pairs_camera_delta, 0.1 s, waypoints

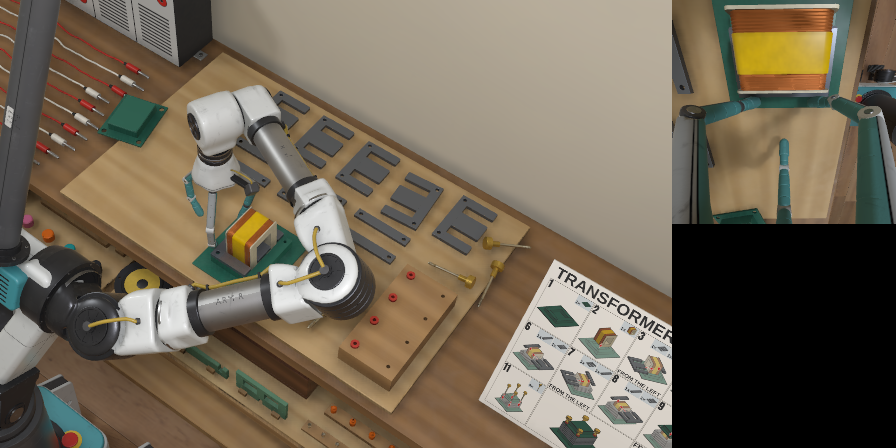R -221 -1 1847, -7 59 80, -91 29 -29, 75, tips 0 -44 199, 38 22 199, -38 22 199. Base. Camera 2343, 6 -59 -80

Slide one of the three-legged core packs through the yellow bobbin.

position x=-4 y=-18 z=-5 rotation rx=-0.1 ry=+0.5 rz=-0.2 grip=+45 thumb thumb_x=+0 thumb_y=-28 thumb_z=+0 index index_x=+25 index_y=+13 index_z=+0 middle middle_x=-17 middle_y=+9 middle_z=+1 | base forward=+0 left=+0 turn_left=+0.0
